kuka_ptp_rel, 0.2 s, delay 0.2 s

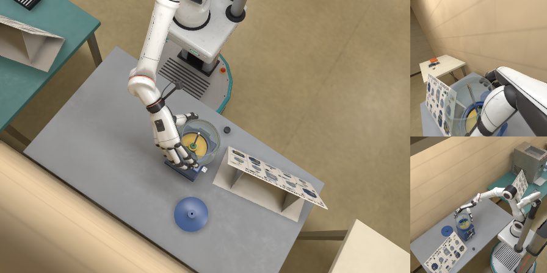R joints -11 21 115 68 56 -82, 552 327 1061, -33 62 -72, 86 50 3, 136, tips 22 -30 169, 31 154 174, 6 155 175, -18 149 173, -40 146 146. Torso joints 591. Base. Camera 903 395 2263, -31 -4 -95, -53 84 14

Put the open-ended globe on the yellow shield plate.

PTP_REL {A1 0.31, A2 0.88, A3 -0.02, A4 0.73, A5 1.41, A6 -1.00}
SET_thumb({thumb_x 0.0, thumb_y -1.9, thumb_z 0.1})
SET_index({index_x 0.1, index_y 2.1, index_z 0.0})
SET_base({forward 0.0, left -0.2, turn_left -0.04})
